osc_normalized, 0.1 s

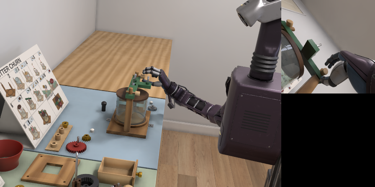R 469 -477 184, 99 14 0, -4 25 97, 32, tips 12 17 104, 20 62 105, 5 62 105, -8 34 52, -18 34 48. Base. Camera 157 967 710, 20 -90 -38, -96 -26 10

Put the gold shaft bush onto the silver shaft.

[-0.039, -0.028, 0.023, 0.000, 0.000, 0.000, 0.05, 0.000, 0.000, 0.000, 0.000, 0.000, 0.000, 0.000, 0.000, 0.000, 0.000, 0.000, 0.007, 0.000, 0.000, 0.000, 0.000, 0.000, 0.000]
